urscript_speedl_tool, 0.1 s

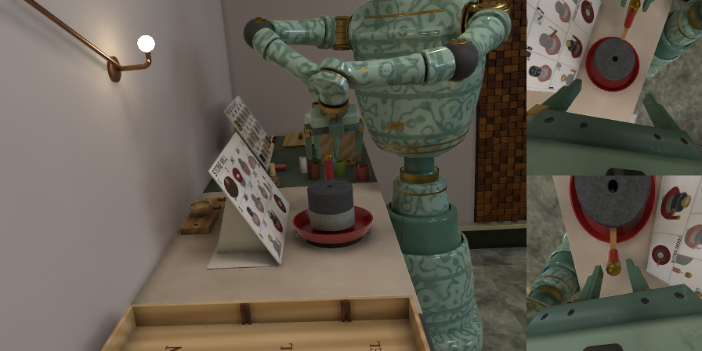R 148 396 1427, 0 100 0, -99 0 -11, 42. L 142 332 1214, 0 91 41, 100 -1 2, 110. Base. Camera 603, -3 30 95, 99 10 0

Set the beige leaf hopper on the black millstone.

speedl(in_tool([0.003, -0.007, -0.150, 0.00, 0.00, 0.00]), a=5) # right
rq_move(158) # right
speedl(in_tool([0.000, 0.000, 0.000, 0.00, 0.00, 0.00]), a=5) # left
rq_move(0) # left
set_base([0.000, 0.000, 0.00])
